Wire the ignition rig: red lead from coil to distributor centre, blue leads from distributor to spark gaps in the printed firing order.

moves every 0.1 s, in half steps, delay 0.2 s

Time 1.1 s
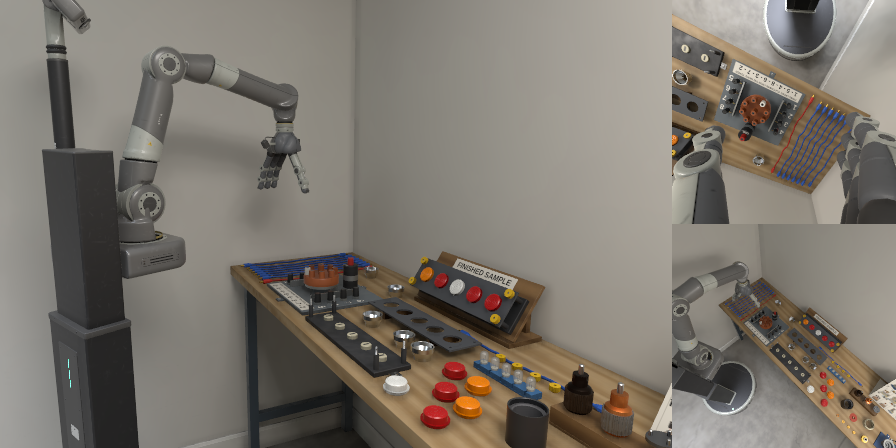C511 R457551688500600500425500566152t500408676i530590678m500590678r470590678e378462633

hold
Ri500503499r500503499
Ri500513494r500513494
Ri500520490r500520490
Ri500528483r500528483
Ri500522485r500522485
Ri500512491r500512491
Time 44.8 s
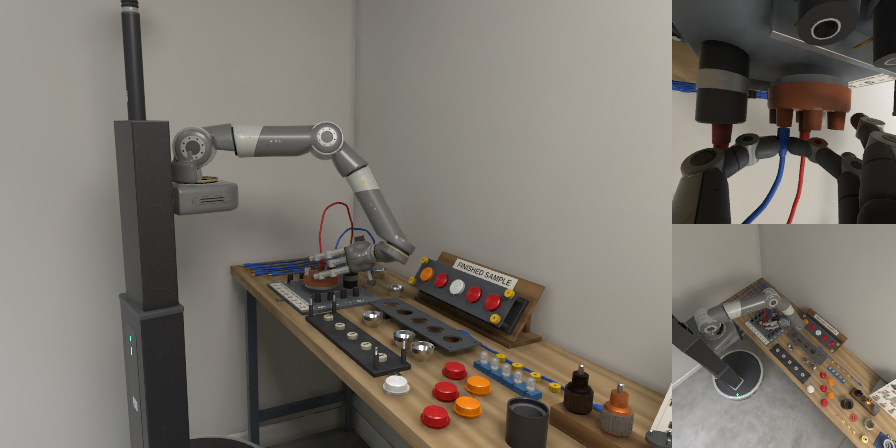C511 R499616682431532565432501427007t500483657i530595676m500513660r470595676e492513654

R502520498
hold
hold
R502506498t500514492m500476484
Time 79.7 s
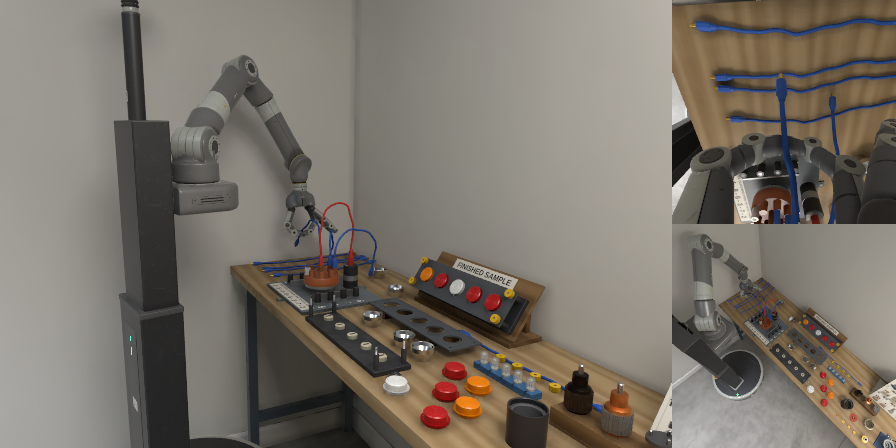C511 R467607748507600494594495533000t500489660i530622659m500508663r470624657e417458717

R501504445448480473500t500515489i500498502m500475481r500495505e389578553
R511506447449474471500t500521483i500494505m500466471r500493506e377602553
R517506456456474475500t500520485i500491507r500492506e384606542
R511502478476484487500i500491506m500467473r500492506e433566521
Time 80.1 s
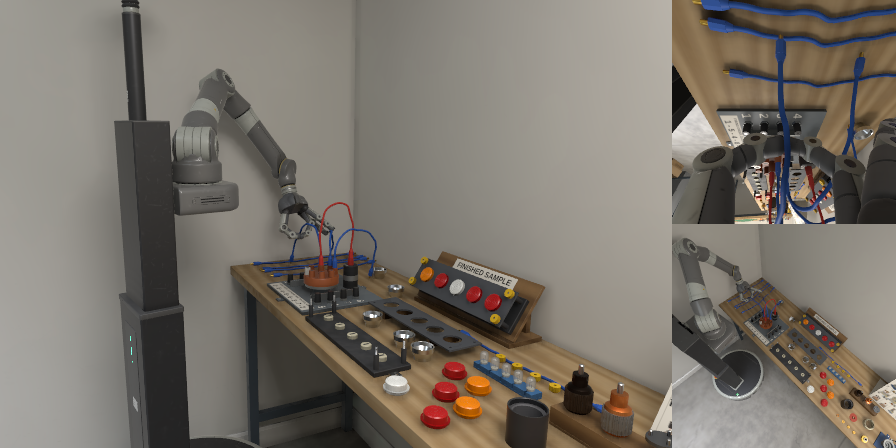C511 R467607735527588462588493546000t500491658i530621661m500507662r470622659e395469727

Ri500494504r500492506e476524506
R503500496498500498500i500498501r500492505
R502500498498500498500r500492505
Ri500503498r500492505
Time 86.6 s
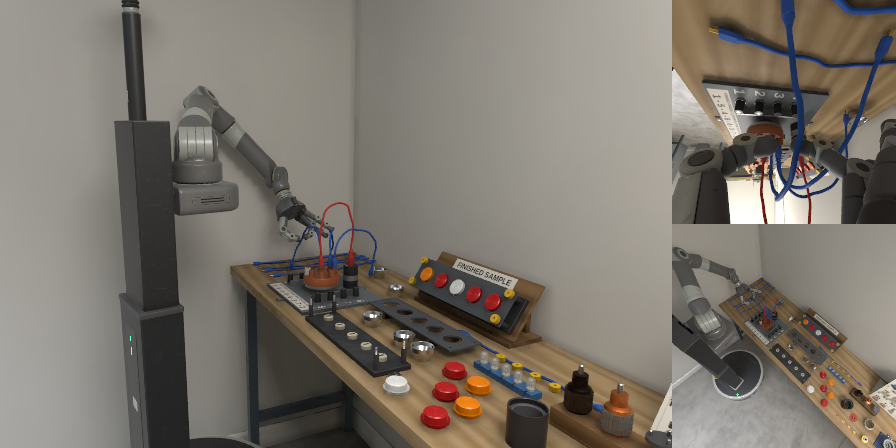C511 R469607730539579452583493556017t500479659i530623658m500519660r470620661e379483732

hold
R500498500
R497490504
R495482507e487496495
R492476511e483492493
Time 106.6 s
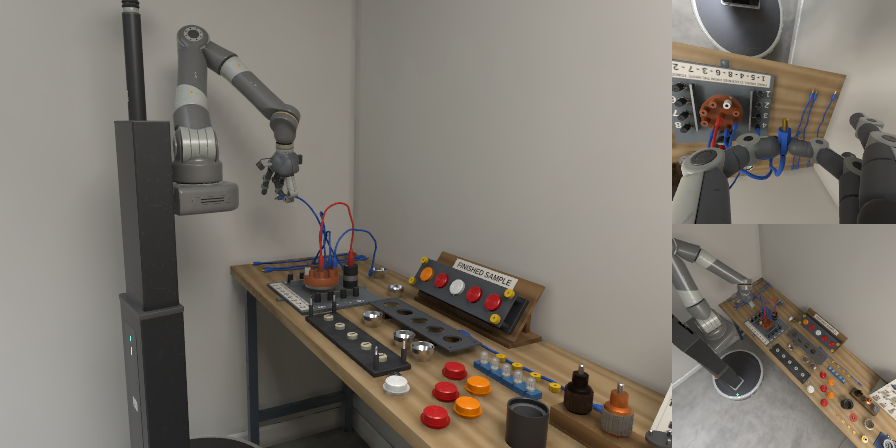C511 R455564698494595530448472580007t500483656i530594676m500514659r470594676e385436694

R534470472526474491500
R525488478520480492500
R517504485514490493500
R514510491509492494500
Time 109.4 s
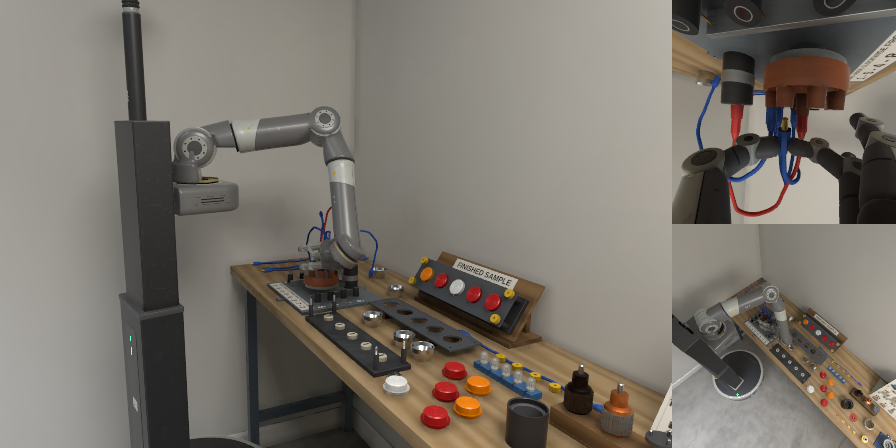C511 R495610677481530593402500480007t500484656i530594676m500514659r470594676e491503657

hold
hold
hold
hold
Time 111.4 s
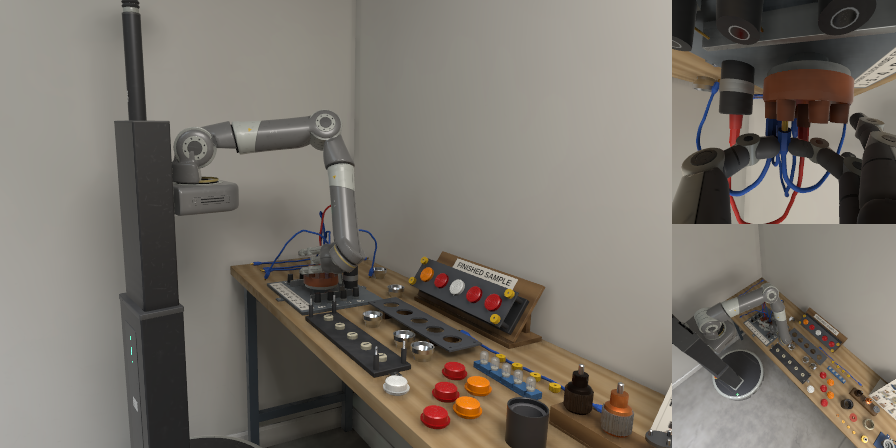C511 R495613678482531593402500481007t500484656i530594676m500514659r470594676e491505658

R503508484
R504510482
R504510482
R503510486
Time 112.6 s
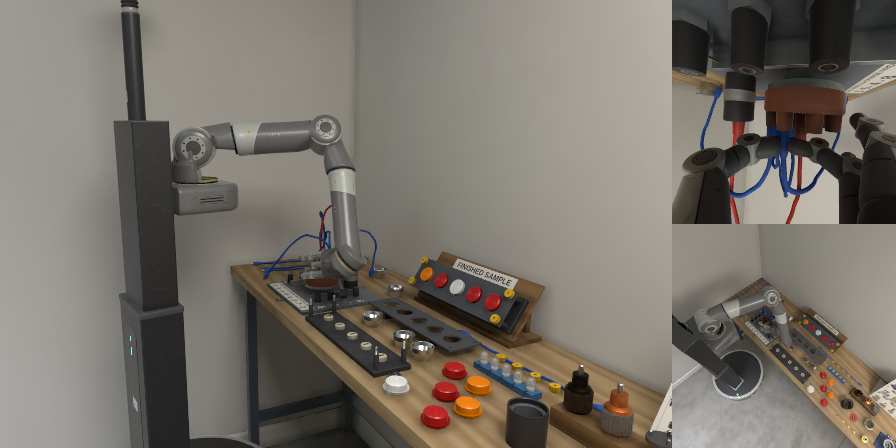C511 R496617674482531593402501481007t500484657i530594676m500514660r470594676e492509655

Rm500469478
hold
R500512500t500513492m500476484
R500506500t500505498m500491496
R498500500t500499500m500501500
R498498500t500498500m500502500
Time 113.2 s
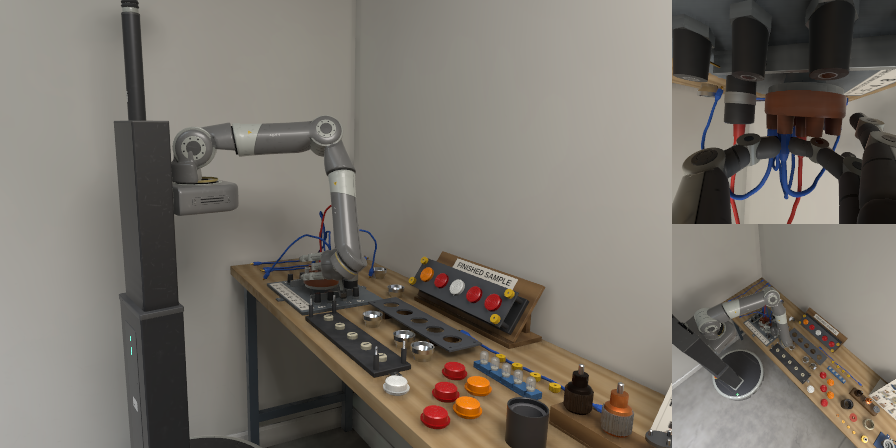C511 R496617674482531593402500481007t500484656i530594676m500515660r470594676e492510654

R500498498t500496500m500503500
R502492492m500503500
R504488482e500498498
R505484473i500513494r500513494e500490490
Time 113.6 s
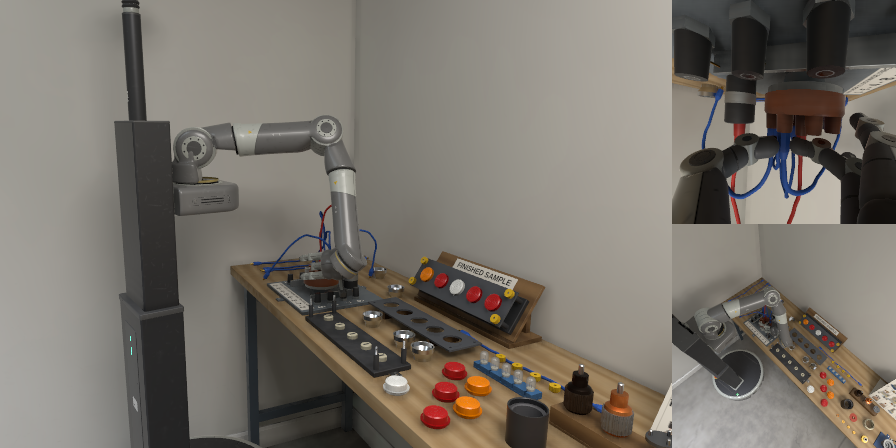C511 R496617673482531593402500481013t500481657i530594676m500517661r470594676e492509654

R504480468498500500500t500497501i500520489m500503500r500517491e499482484
R503474474484498497500i500523486r500517490e493466525
R500466482470496496500m500502499r500514490e482442570
R496440487458500504500i500511491r500514490e466414591
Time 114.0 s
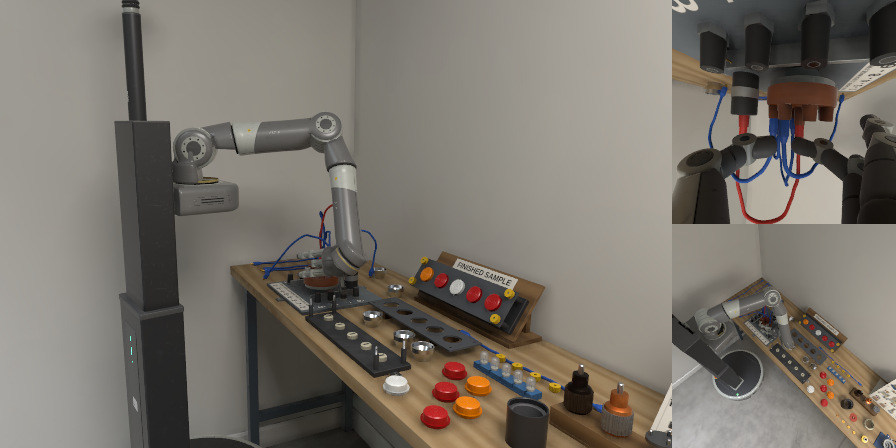C511 R497613667482534592402500481018t500479657i530609669m500520661r470607670e492507652

R493412482454506517500r500511491e450398596
R493396476456514528500i500505496
R490394478459520533500
R487396483461526533500
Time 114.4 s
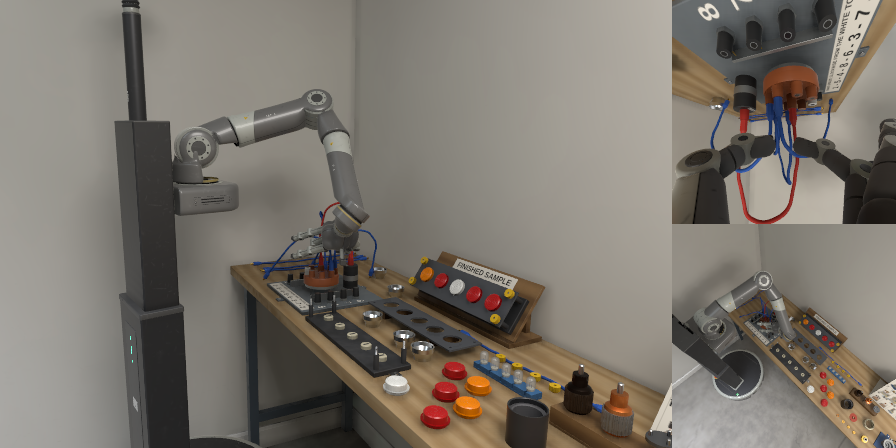C511 R497601663481557580402490483020t500477658i530622660m500521660r470621660e485489670

R485398491461530533500r500501499
R478414510461532531500e414428564
R469436533462534527500e402440572
R461462562465536524500e388434561
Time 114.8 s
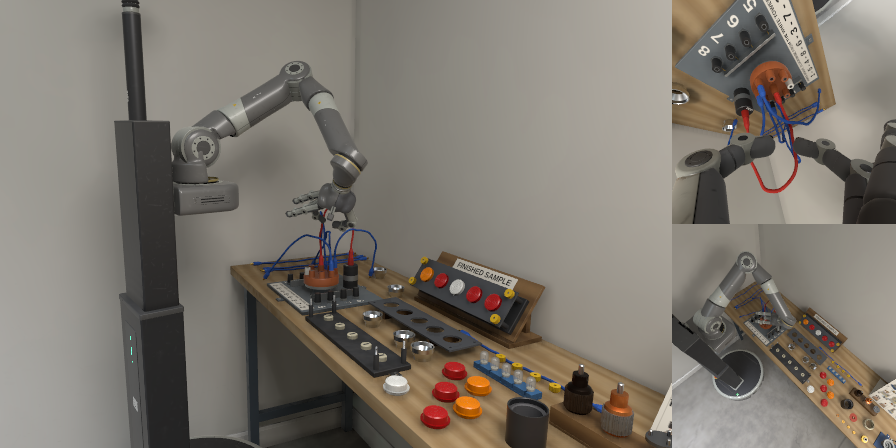C511 R494576659479576562408463515021t500477658i530625657m500521660r470624657e468467682

R455480581465538520500e376424539
R452490586468538518500e373424522
R454496587471538515500e379434504
R454502587471540513500e384442491
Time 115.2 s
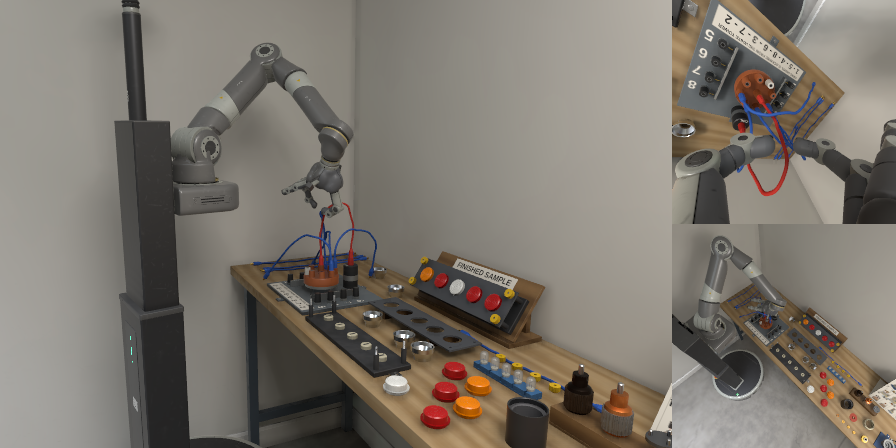C511 R485569673481587545425458551021t500477658i530625657m500521660r470625657e444451695

R452506586469542510500e394450481
R449514582470546508500e409460478
R448524575471550504500e423480497
R446538565473550503500e429506529
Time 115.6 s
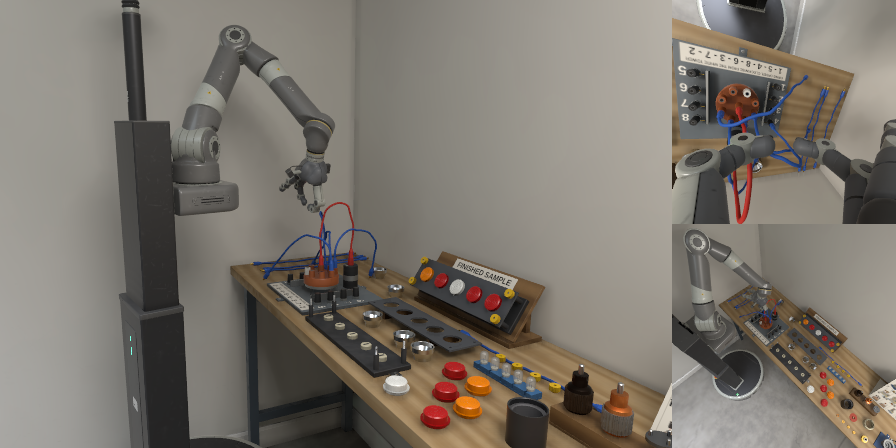C511 R474570692485594529450467580021t500477658i530625657m500521660r470625657e418438694

R442554554475552503500
R442562547477554502500
R441568541480554500500
R440570537484554499500
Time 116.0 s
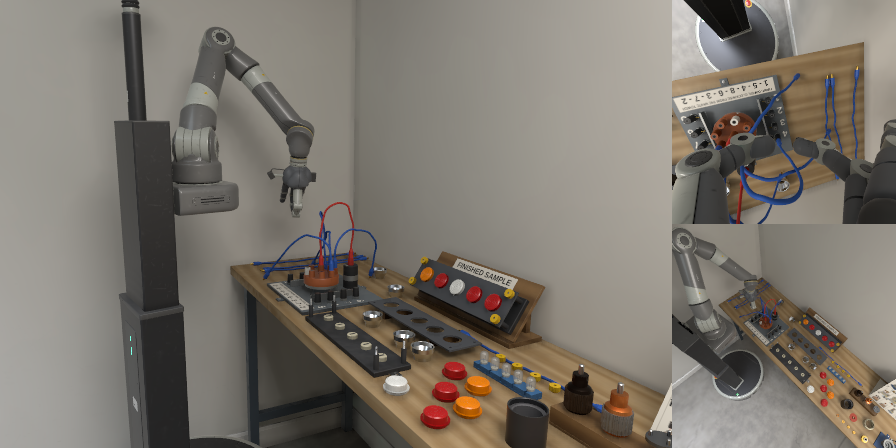C511 R462580705491599513487486598021t500477658i530625657m500521660r470625657e401439699

R440572537490556500500
R440574537494558501500
R440578537498558502500
R440580537500554502500e484550540
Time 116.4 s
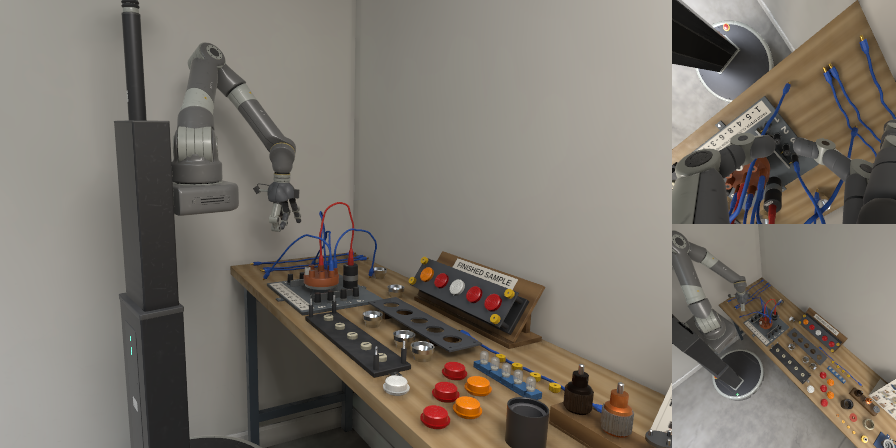C511 R448596713495600504530498595021t500477658i530625657m500521660r470625657e390449712

R442584535500548502500e486556542
R451584529500534502500e496558542
R468580516502518502500e502560541
R487566505504508501500
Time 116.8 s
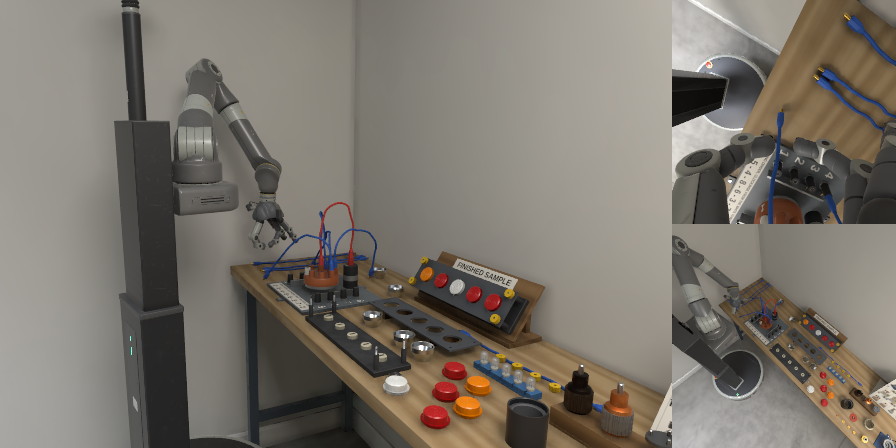C511 R435615721495600503564500577021t500477658i530625657m500521660r470625657e385461721

R503548495
R510528492502500500500
R507512495
hold
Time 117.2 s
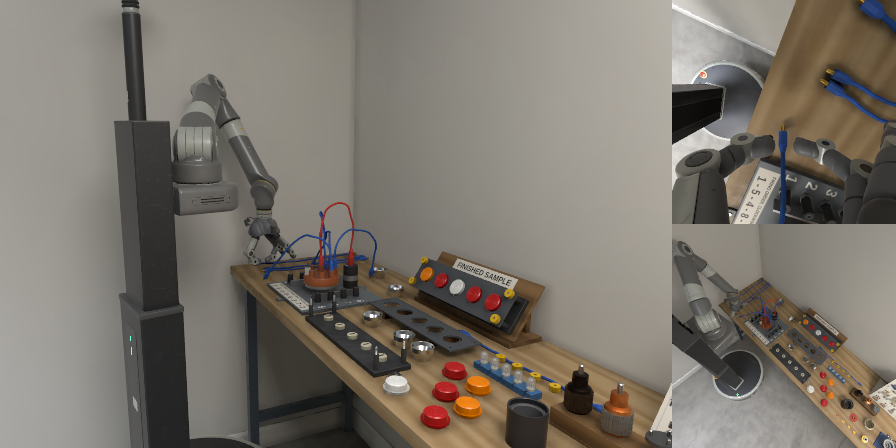C511 R433628722495600504569500573021t500477658i530625657m500521660r470625657e387473729

hold
hold
hold
R505512495502498502500
R510526490502496502500
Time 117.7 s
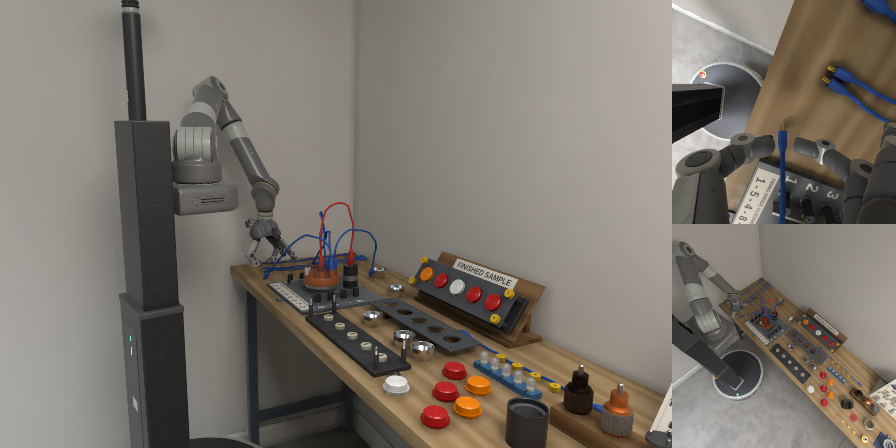C511 R433629722495600505569500573021t500477658i530625657m500521660r470625657e388475730

R515532487502496502500
R515530489504496503500e521538516
R510526492e516534513
R508520491e510526510
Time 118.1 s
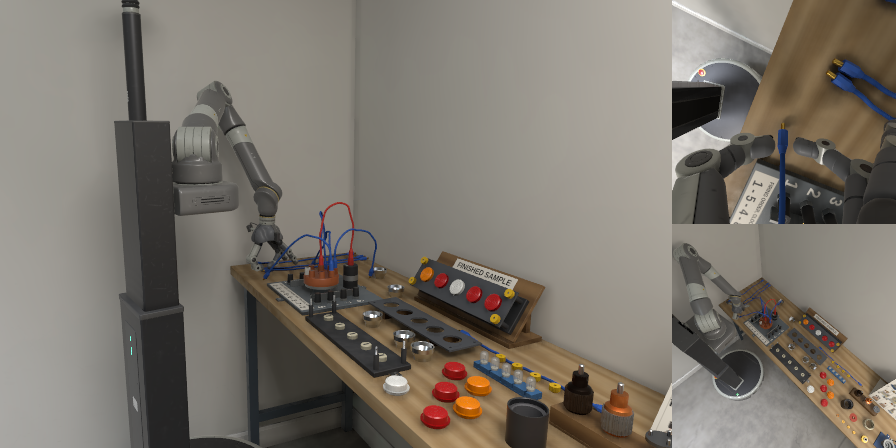C511 R435634720494600505567500574021t500477658i530625657m500521660r470625657e392480733

R505514495
R502508498t500504500m500496500
R500504498t500505500m500495500
R500502500
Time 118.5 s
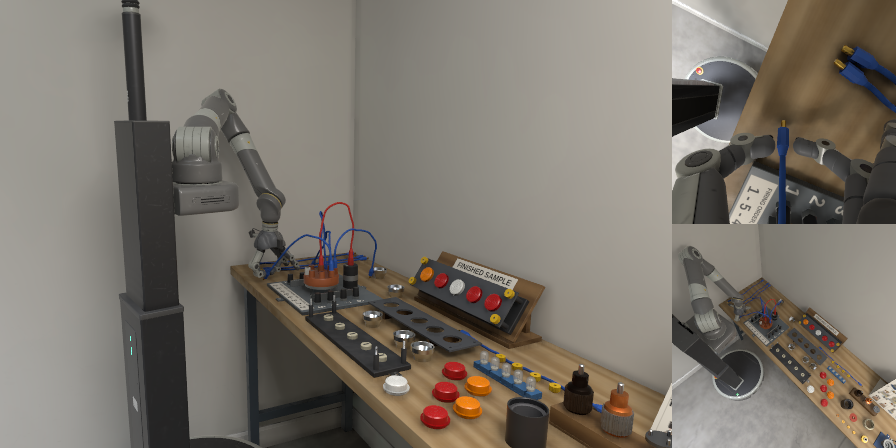C511 R437638718493599507566500575021t500477658i530625657m500521660r470625657e394486735

Rt500504500m500495500
Rt500498500m500499500
R500500500t500505497i500497502m500489494r500497503
Rt500512492i500494505m500478486r500494505
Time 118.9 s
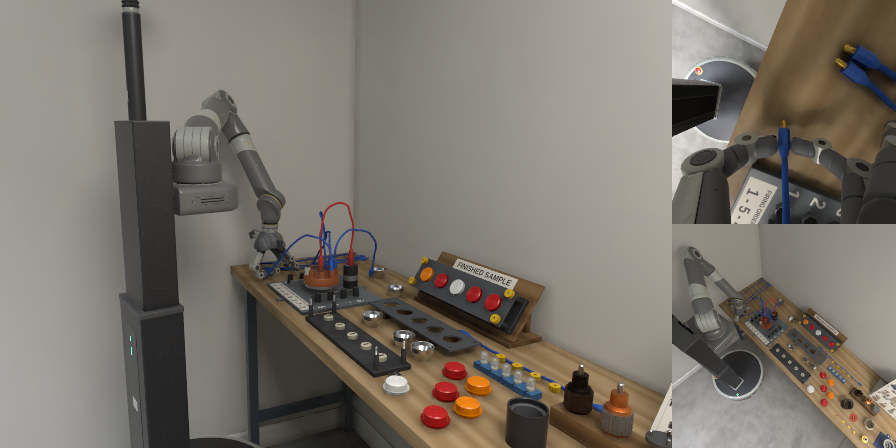C511 R437639718493599507566500575013t500481658i530625657m500517660r470625657e394486735

Rt500518488i500493506m500472480r500493506
R500498500i500492506m500474482r500492506
R500482500t500519489i500492506m500472482r500492506
R500462500i500492506r500492506
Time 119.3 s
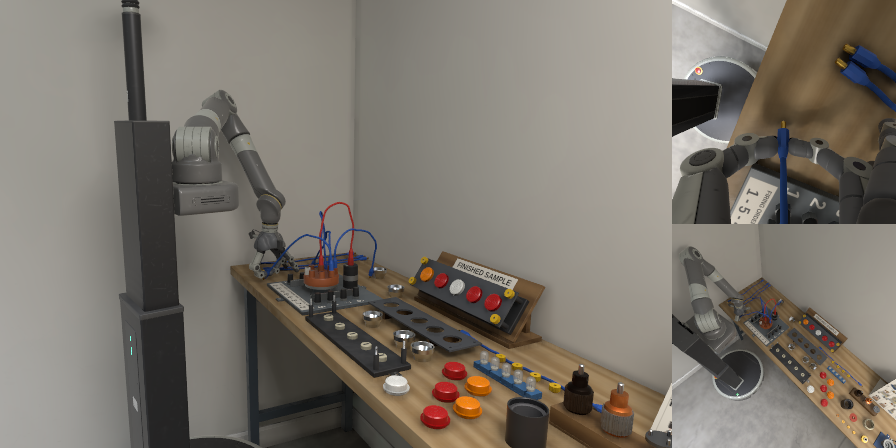C511 R437639718493599507566500575008t500482656i530620661m500514658r470620661e394486735

R501440506i500492505r500492505e489442475
R505424517i500492505r500492505e482428466
R511412535i500492505r500492505e478420457
R521406549496500497500i500492505r500492505e469424453
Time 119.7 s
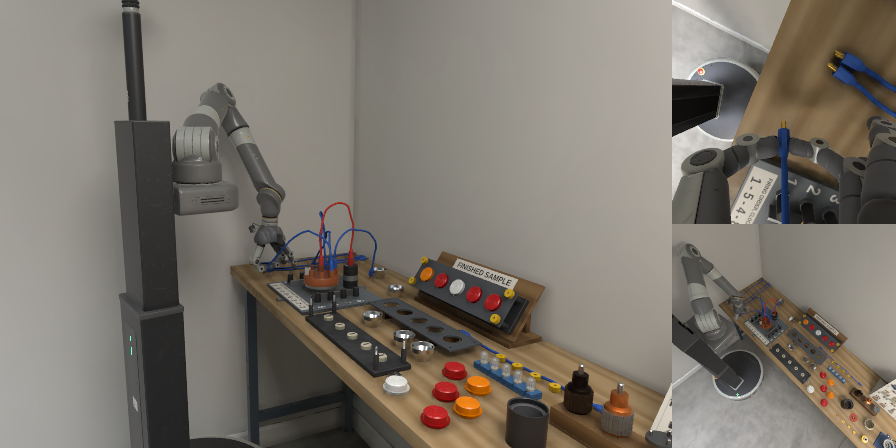C511 R437631719493599507566500575008t500483657i530610668m500514659r470610668e393478732

R536414556491492482500i500493504r500492504e438450461
R548430556488482467500i500496502r500493503e407486475
R551454549484474458500
R552474535481470451500i500498500r500496502
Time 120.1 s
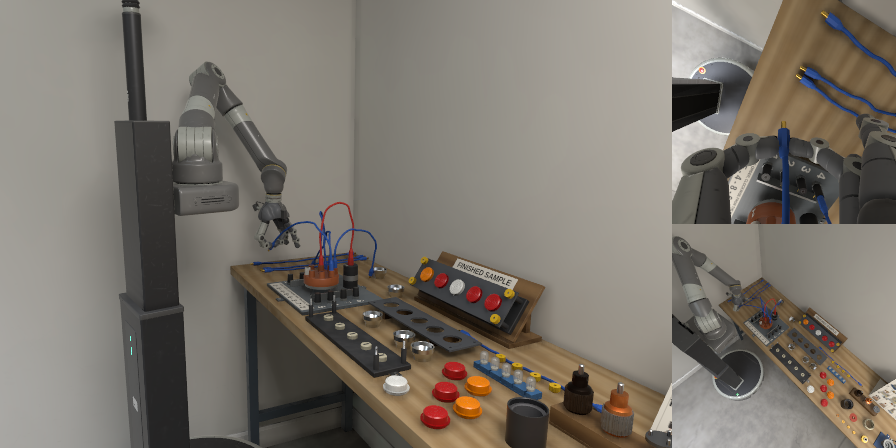C511 R442612728498600504565498576008t500483657i530600674m500514659r470601674e385463722

R551486518482466449500
R547492501482466449500i500497501
R542498484483464450500
R538504471485464452500
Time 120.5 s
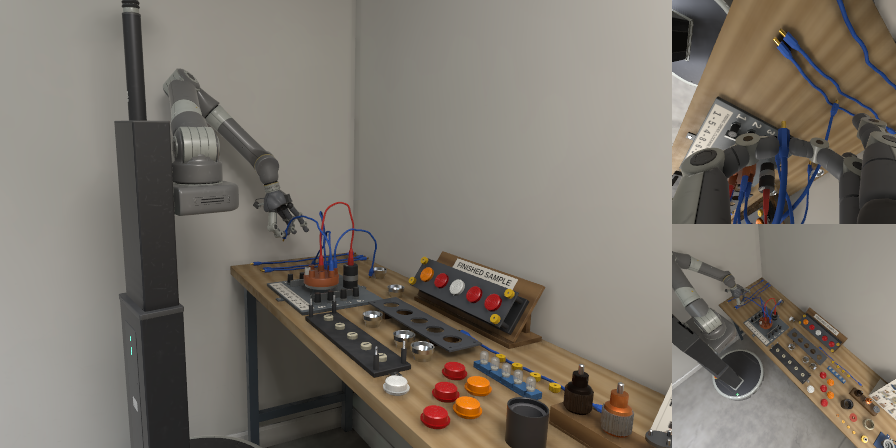C511 R454604736531595495544490589008t500483657i530597675m500514659r470595676e362471722

R531506467487472463500
R523508468489482473500e529484506
R518510469492486480500e571452514
R518510473494482480500e584452517
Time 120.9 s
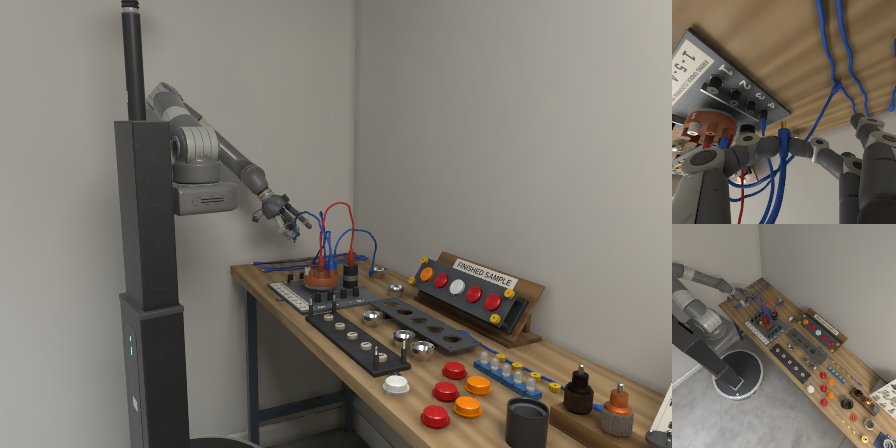C511 R463604731561579497518490598008t500483657i530595676m500514659r470594677e350481721

R516508469492484480500e556484515
R520520459495486483500e550514526
R529534445496488487500e560536538
R536546442498490491500e567552544
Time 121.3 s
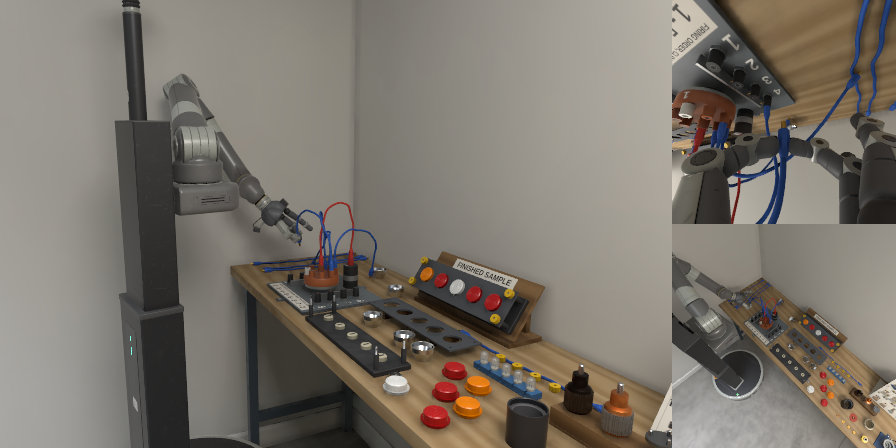C511 R467606725572570501505494600008t500483657i530595676m500514659r470594677e364474724

R537554446499494496500e575562542
R535558458
R531550478
R526536493
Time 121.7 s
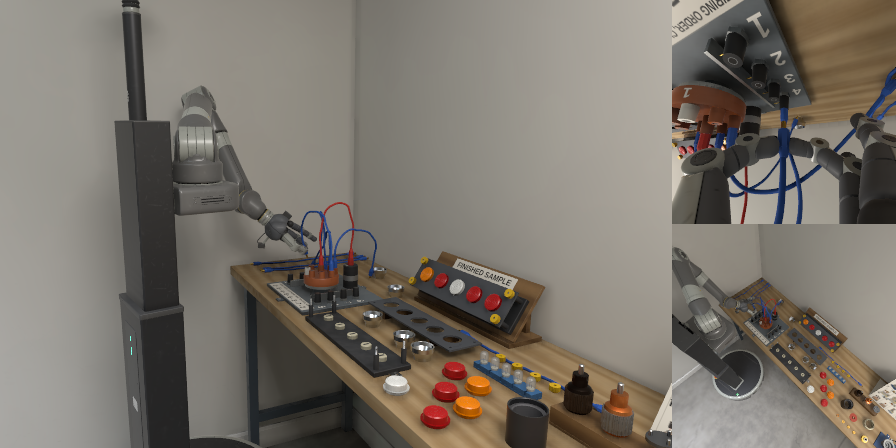C511 R473613714576564504498496600008t500483657i530595676m500514659r470594677e379484733

R515518499
hold
hold
hold
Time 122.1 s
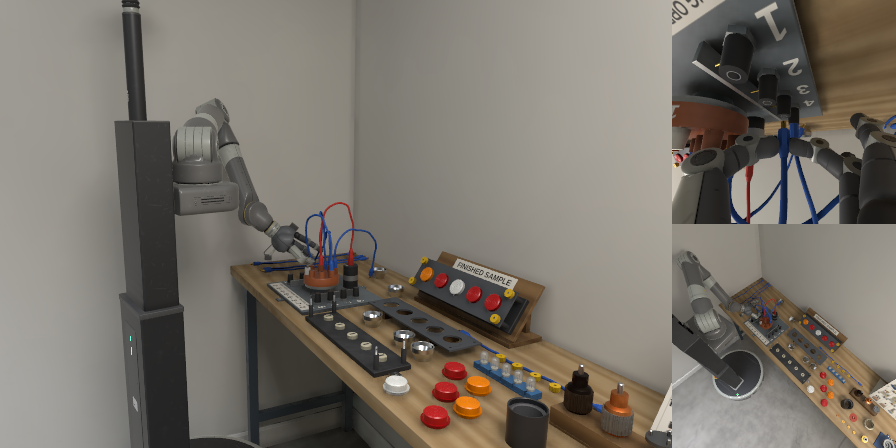C511 R480623710577564505497496600008t500483657i530595676m500514659r470594677e388493737

hold
R502502500
R502506500
R500508500
R500508500
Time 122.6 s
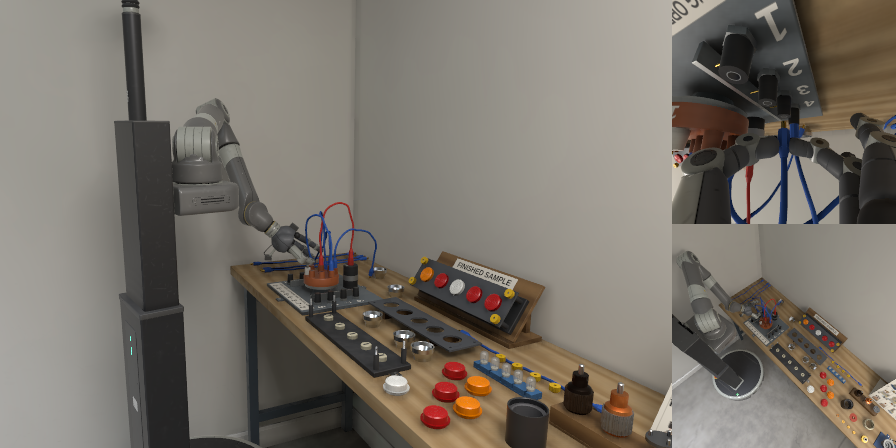C511 R480623710577564505497496600008t500483657i530595676m500514659r470594677e388493737

R496508499
R494506499
R500504500e494510501
R508504500
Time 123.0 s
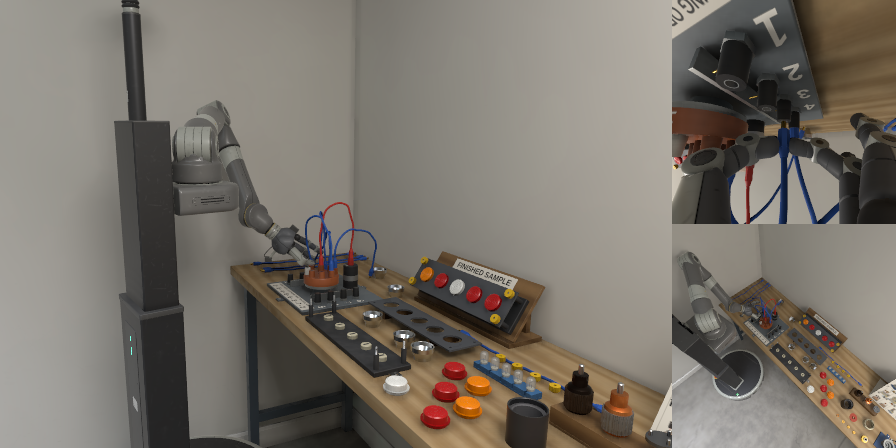C511 R480625710576564505497496600008t500483657i530595676m500514659r470594677e388495737

R514504501
R518506502
R514510501
R510512502
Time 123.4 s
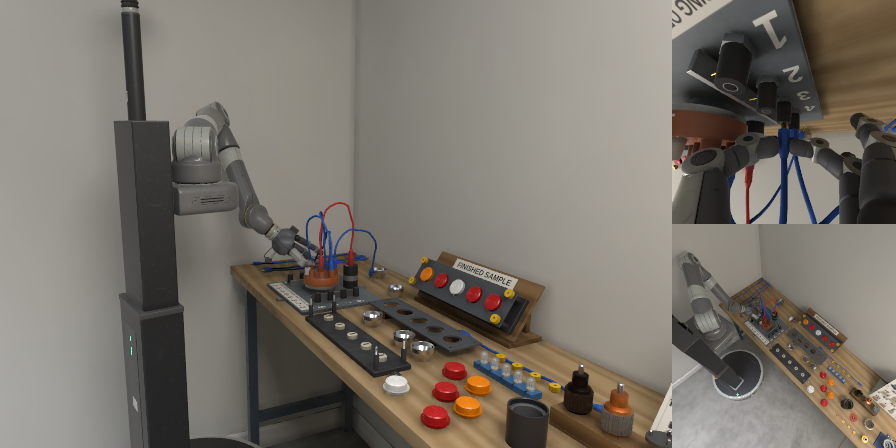C511 R480626710576564505497496600008t500483657i530595676m500515659r470594677e388496738

R508514502
R506518501
R506522501
R504526501
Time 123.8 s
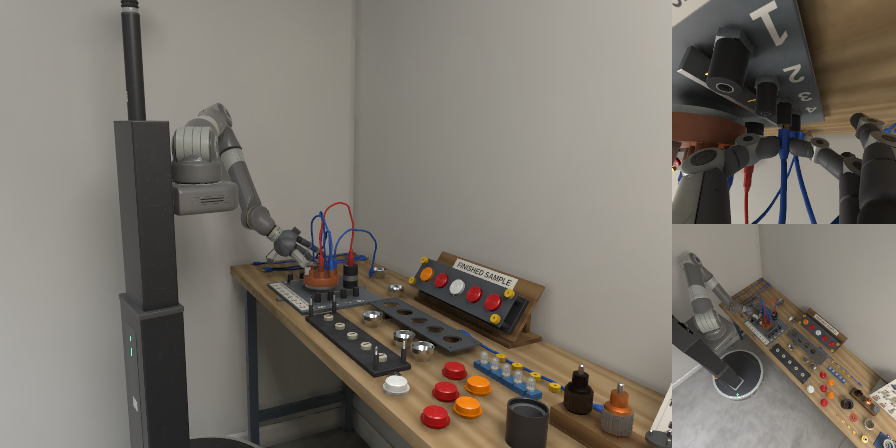C511 R482627710576564505497496600008t500483656i530595676m500515659r470594677e390497738

R504518501
hold
hold
R500504500t500509496m500484492
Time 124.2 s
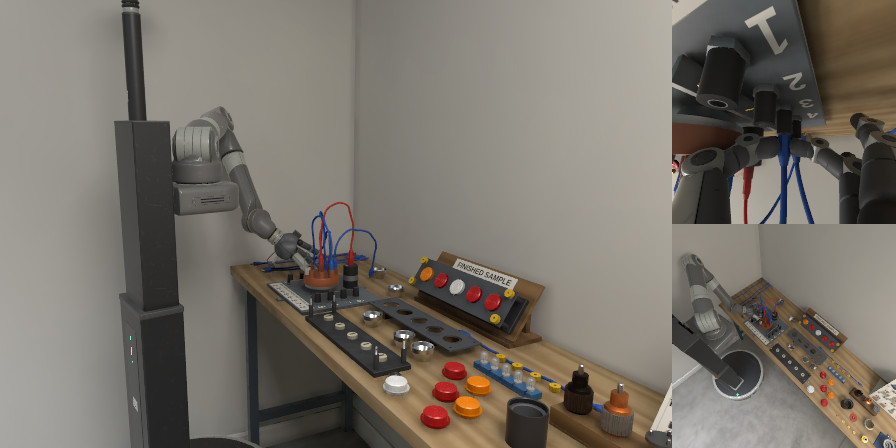C511 R482630710577564505498496600007t500484656i530595676m500514658r470594677e391500739

R500500500t500499500m500499500
R500498500t500498500m500501500e490502500
R498498500t500498500m500502500e488504500
R492492498e488496498
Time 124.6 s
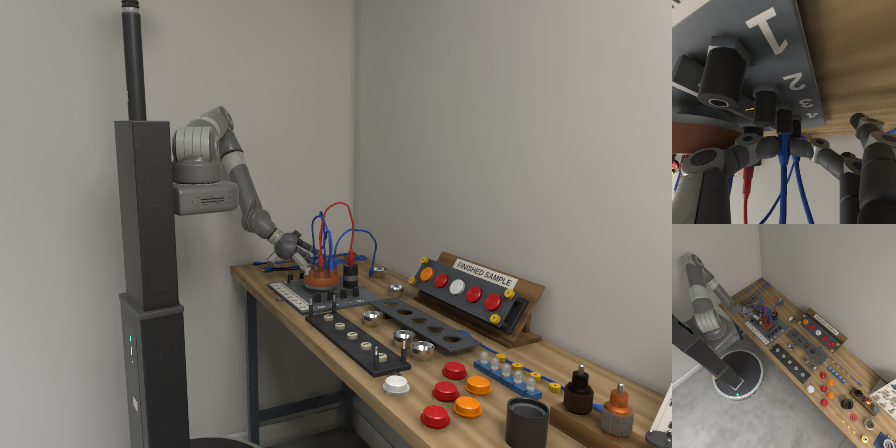C511 R482630710576564505497496600009t500483656i530595676m500515659r470594677e391500739

R484486499e482484496
R474480499m500499499e477478493
R466474497t500498499m500501499
R460462498502508502500t500497500i500514492m500503500r500515492
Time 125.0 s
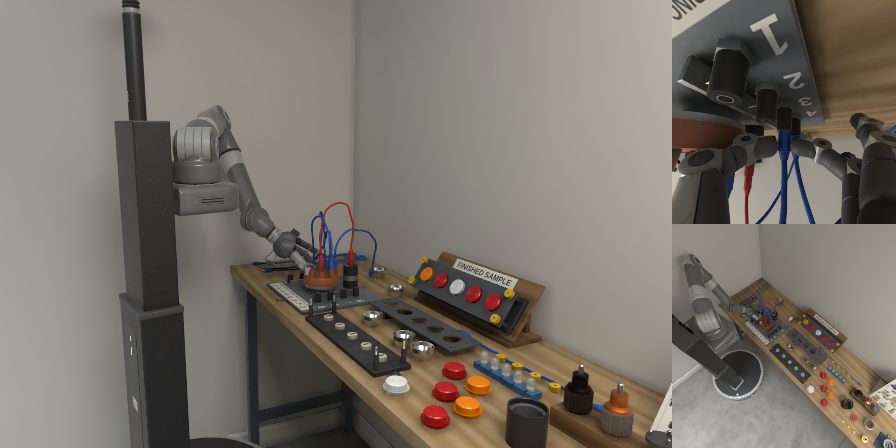C511 R480628710576564505497496600013t500481656i530595676m500518659r470594677e388499738

R456450504505516507500t500497501i500517491m500503501r500517491e465426471
R464444507508524510500i500517490r500520488e460414464
R472440509509530514500t500498501i500515490m500502501r500516489e468410455
R475442511509532514500t500499501i500513490r500513490e465418452
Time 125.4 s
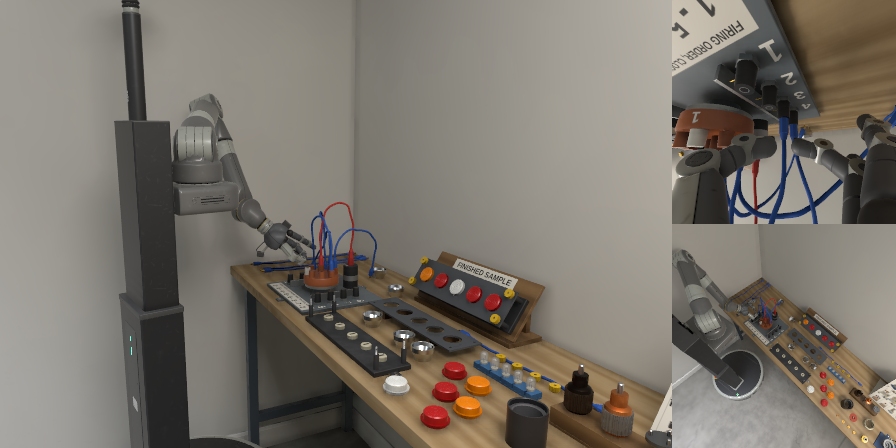C511 R472620710575566502503494600017t500479656i530606671m500519659r470605671e381487734

R480452510508526512500t500499501i500510492r500509493e459446459
R484462509507518507500e463466470
R488466510505516505500e485464473
R490468508505516507500e520450469
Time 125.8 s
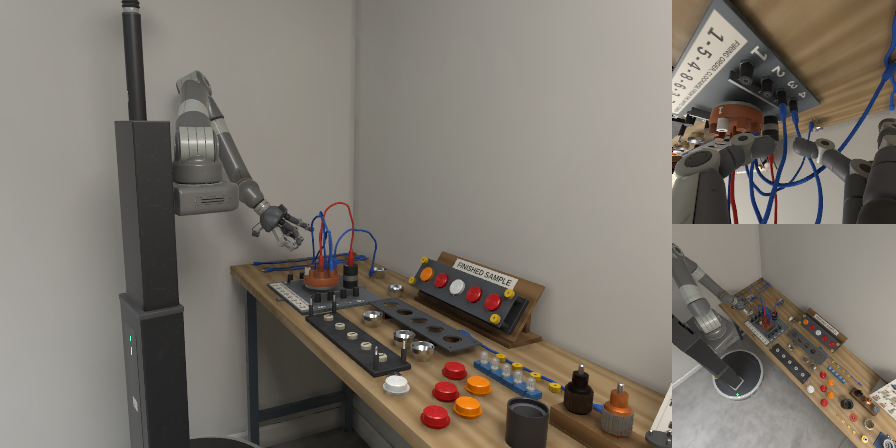C511 R466608712567573492525488596020t500477657i530622659m500521660r470622659e373469724

R489470506505514507500i500501499e548438465
R489466504505514505500
R489454504505520507500
R487440504508526510500
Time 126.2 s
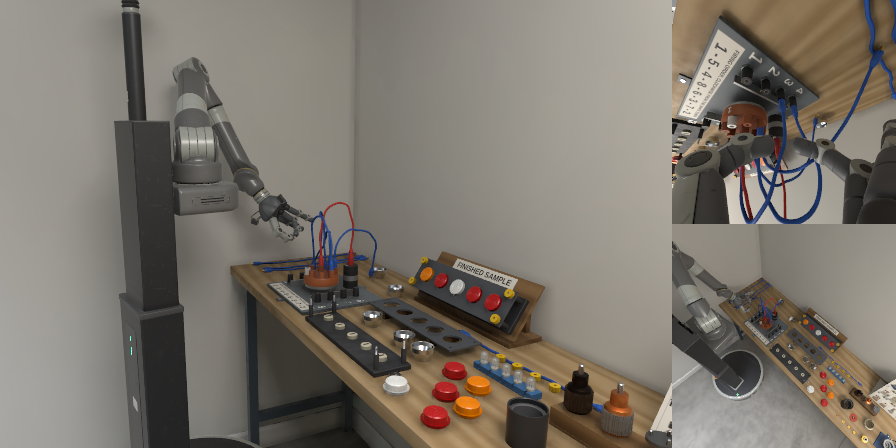C511 R463601714563577488535486593021t500477658i530624658m500521660r470624657e376458717

R489432502510528512500
R502426492511532515500
R519416477513536515500
R538412461515538515500
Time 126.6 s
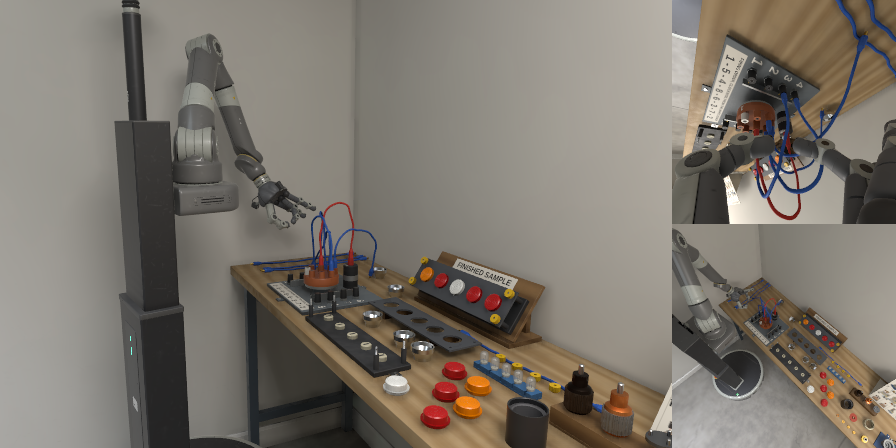C511 R459588715554582482553483583021t500477658i530625657m500521660r470624657e392440701

R551414447515538517500
R561416439515536517500
R564422435515532515500
R563430429515530515500
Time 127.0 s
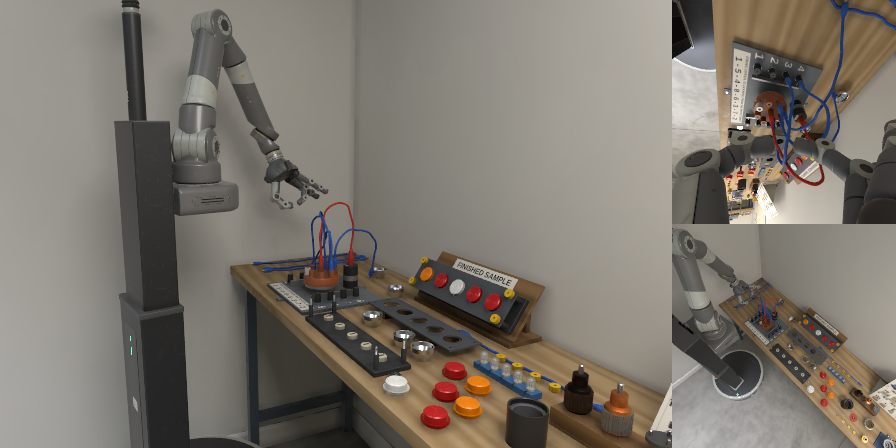C511 R466569707538590479576482563021t500477658i530625657m500521660r470624657e404427675

R563442421515526515500
R563456411515524515500
R560474402515522517500
R559484400515520517500
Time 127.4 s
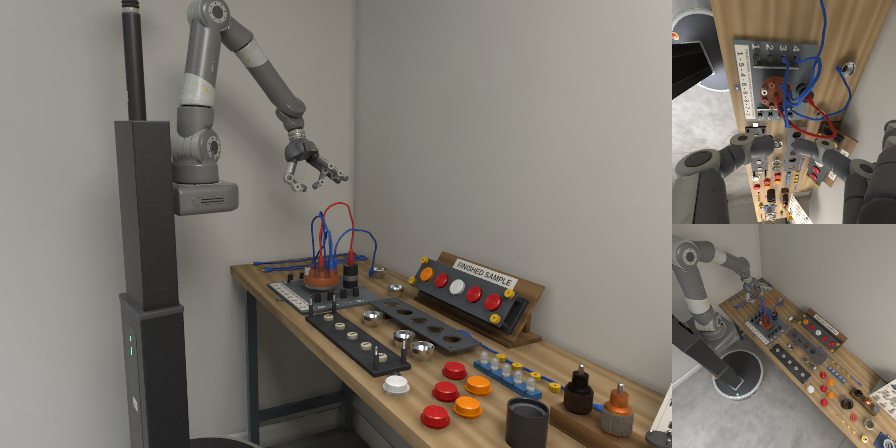C511 R478555693524596484589485544021t500477658i530625657m500521660r470624657e405422656

R557490397513518515500
R555494399511514515500
R552494404510510512500
R548494414506504509500
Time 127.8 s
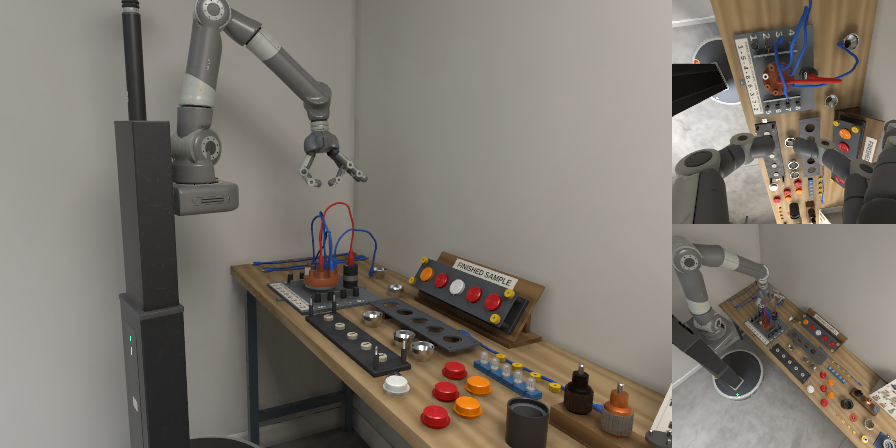C511 R492549669508600494597494525021t500477658i530625657m500521660r470624657e410422652

R536496430503498505500
R524498450500494500500
R511498476
hold
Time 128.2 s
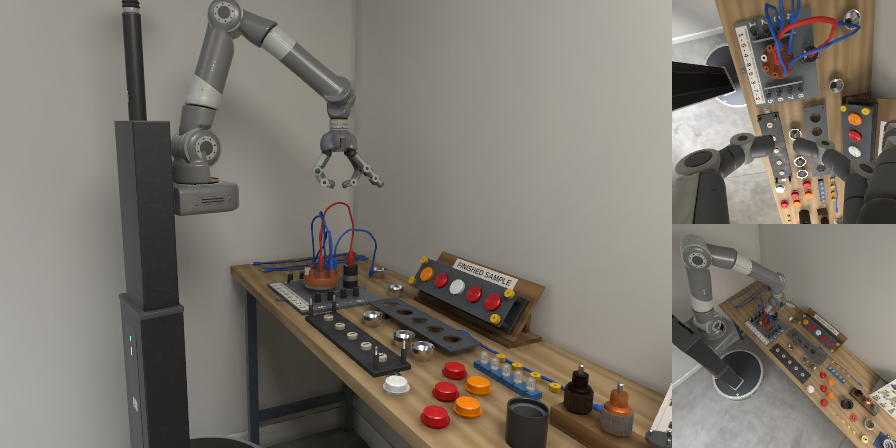C511 R502548650500600500598500522021t500477658i530625657m500521660r470624657e420425656

hold
hold
R500500500500500500500 B500500499
B500500495
